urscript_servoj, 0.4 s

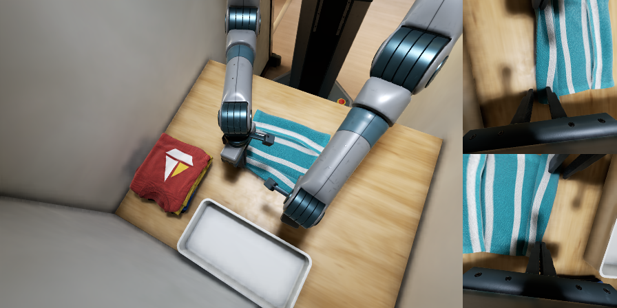R joints 17 2 -15 87 5 -95 -66, 585 -155 40, 13 2 -99, 98 -15 13, 3. L joints 49 -11 -24 24 18 -86 -79, 639 36 19, -24 -2 -97, -96 15 24, 33. Torso joints 920. Camera 789 -23 812, -27 -21 -94, -31 94 -12
servoj([0.2920, 0.0335, -0.2668, 1.5242, 0.0882, -1.6646, -1.1560]) # right
rq_move(249) # right
servoj([0.8502, -0.1913, -0.4250, 0.4155, 0.3070, -1.4932, -1.3758]) # left
rq_move(190) # left
set_torso([0.920])

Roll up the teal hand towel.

rq_move(253) # right
servoj([0.8251, -0.1845, -0.4283, 0.4536, 0.3036, -1.5064, -1.3690]) # left
rq_move(211) # left
